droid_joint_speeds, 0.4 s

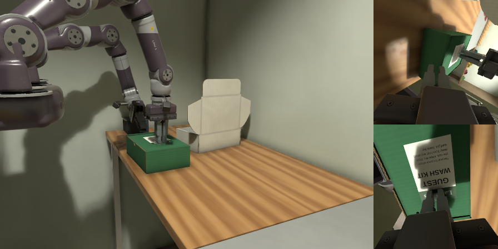R joints -19 47 10 99 7 23 -77, 450 -41 87, 1 5 -100, 100 0 1, 10. L joints 22 67 3 92 -122 -64 109, 451 166 87, 0 -83 -56, 1 -56 83, 10. Torso joints 752. Base. Camera 124 -873 323, 45 87 -20, 89 -45 1

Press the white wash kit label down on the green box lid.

[-0.01, 0.01, -0.01, -0.01, 0.00, 0.01, 0.01, 0.89, -0.17, 0.06, 0.06, -0.01, 0.19, 0.09, -0.08, 0.91, 0.000, 0.000, 0.000, 0.000]
